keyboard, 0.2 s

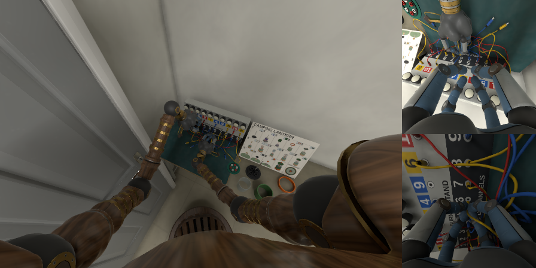R 93 918 630, 43 12 89, -67 70 23, 0, tips 0 -15 177, 9 -2 173, 0 5 176, -10 0 174. L -36 729 586, 40 87 29, -82 48 -31, 20, tips 0 20 179, 20 0 179, 0 -20 179, -20 0 179. Base. Head -10 54. Camera 983, 0 81 58, 100 0 0

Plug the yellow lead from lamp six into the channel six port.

R> x1 L> x1
